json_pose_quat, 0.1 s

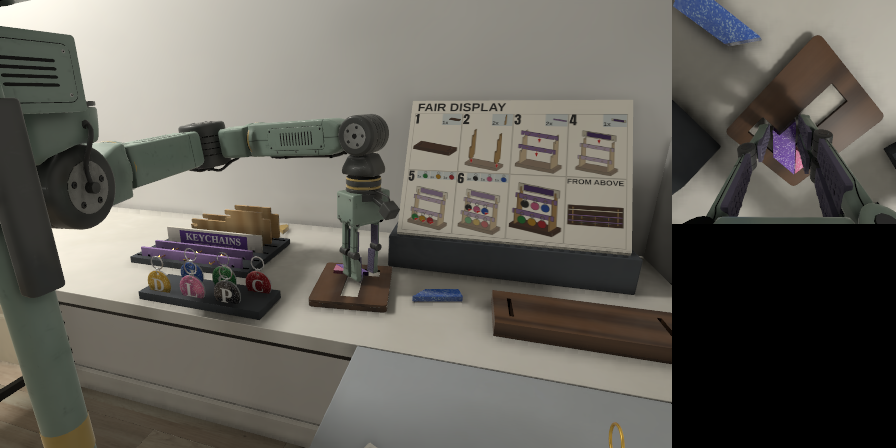R 575 -304 838, 0 0 -100, -85 53 0, 36. Base. Camera -95 -554 1148, 87 40 -30, 41 -91 -1
{"arm": {"position": [0.575, -0.304, 0.838], "rotation": [0.001, 0.487, -0.873, 0.000], "gripper": 0.036}, "base": [0.000, 0.000, 0.000]}

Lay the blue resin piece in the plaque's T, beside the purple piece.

{"arm": {"position": [0.575, -0.313, 0.860], "rotation": [-0.009, 0.514, -0.857, 0.030], "gripper": 0.045}}
